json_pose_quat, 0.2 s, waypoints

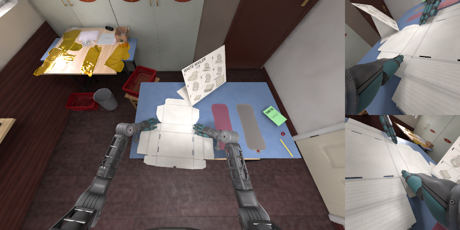R 440 -227 775, -9 0 -100, 75 66 -6, 30, tips 55 104 74, 26 143 98, 3 154 101, -18 145 97. L 485 183 777, -8 1 -100, -75 66 6, 29, tips 55 -104 74, 27 -142 99, 4 -153 102, -18 -145 97. Base. Head 0 64. Camera 222 0 1586, 44 0 -90, 0 -100 0
{"right": {"position": [0.440, -0.227, 0.775], "rotation": [0.041, -0.412, -0.910, 0.016], "gripper": 0.030, "thumb": [0.055, 0.104, 0.074], "index": [0.026, 0.143, 0.098], "middle": [0.003, 0.154, 0.101], "ring": [-0.018, 0.145, 0.097]}, "left": {"position": [0.485, 0.183, 0.777], "rotation": [0.032, 0.410, -0.911, -0.020], "gripper": 0.029, "thumb": [0.055, -0.104, 0.074], "index": [0.027, -0.142, 0.099], "middle": [0.004, -0.153, 0.102], "ring": [-0.018, -0.145, 0.097]}, "base": [0.000, 0.000, 0.000], "head": [-0.001, 1.115]}

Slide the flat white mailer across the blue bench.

{"right": {"position": [0.430, -0.215, 0.773], "rotation": [0.044, -0.410, -0.911, 0.020], "gripper": 0.029, "index": [0.027, 0.145, 0.095], "middle": [0.004, 0.153, 0.103]}, "left": {"position": [0.454, 0.199, 0.776], "rotation": [0.036, 0.410, -0.911, -0.024], "gripper": 0.028, "index": [0.027, -0.144, 0.095]}}
